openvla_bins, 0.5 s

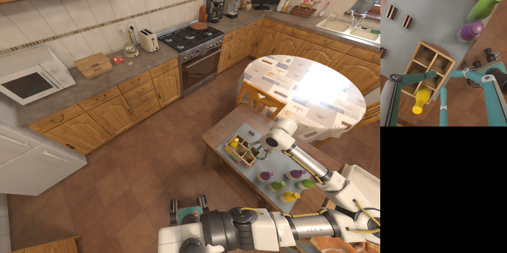R 408 167 801, -1 54 84, -75 56 -37, 37, tips 0 -25 199, 21 12 200, -22 12 199. Base. Camera 981, -1 -54 -84

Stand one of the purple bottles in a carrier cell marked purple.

175 187 99 128 130 128 54 128 128 128 128 128 128 128 128 128 128 128 128
